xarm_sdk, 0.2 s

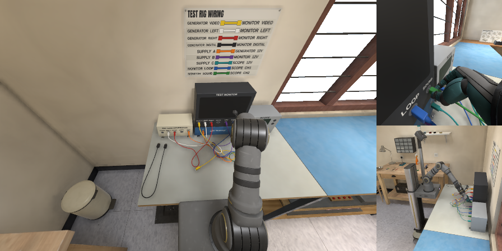R 605 -234 135, 67 5 -74, 8 -100 0, 0, tips 13 32 104, 13 49 105, 6 38 53. Base. Head -3 45. Camera 18 154 718, 71 -4 -71, -5 -100 0
arm.set_servo_cartesian([605.4, -233.8, 135.2, 179.9, -42.4, 4.4])
arm.set_gripper_position(0)
arm.move_thumb(13.1, 31.8, 103.6)
arm.move_index(13.2, 49.4, 105.1)
arm.move_middle(5.8, 37.9, 52.5)
base.move(0.0, 0.0, 0.0)
head.move(-3.0, 44.9)

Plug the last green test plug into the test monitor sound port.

arm.set_servo_cartesian([613.4, -230.1, 135.6, 180.0, -42.5, 4.8])
arm.move_thumb(18.2, 65.1, 83.3)
arm.move_index(20.9, 14.3, 82.2)
arm.move_middle(5.7, 38.0, 53.1)
base.move(0.1, -0.2, 0.0)
head.move(-3.2, 44.9)
